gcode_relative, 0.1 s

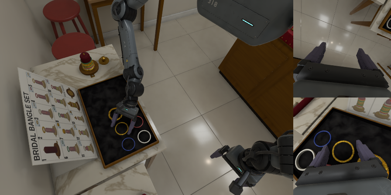R 520 -89 26, 70 30 -65, 39 -92 0, 82. L 377 326 228, 3 -4 -100, -12 -99 3, 94. Base. Camera 643 169 829, -37 -33 -87, -73 68 5

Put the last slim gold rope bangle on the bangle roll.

T1 G91 G1 X0.0 Y0.0 Z0.0 A0.0 B0.0 C0.0 S63.9
